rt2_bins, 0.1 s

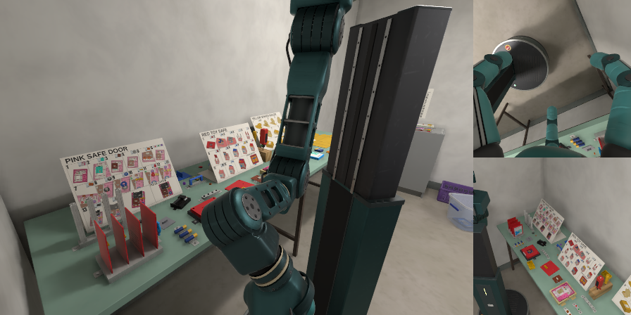R 265 332 151, 2 3 -100, 89 -45 0, 116, tips 0 -68 153, 57 33 153, -57 33 153. Base. Camera 362 534 559, -16 -92 -35, -99 17 1

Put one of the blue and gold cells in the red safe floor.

0 135 106 124 129 129 111 80 128 130 128 126 127 128 130 127 128 128 128 128
